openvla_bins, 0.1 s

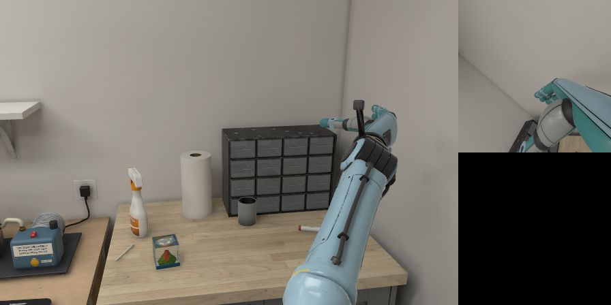R 286 -82 942, -31 -27 91, 94 -21 26, 114, tips 18 -13 147, 25 124 148, 5 125 149, -15 125 145, -33 123 122. Camera 671, 0 -96 -30

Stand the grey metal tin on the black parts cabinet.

128 128 128 128 128 128 255 128 128 128 128 128 128 128 128 128 128 128 128 128 128 128
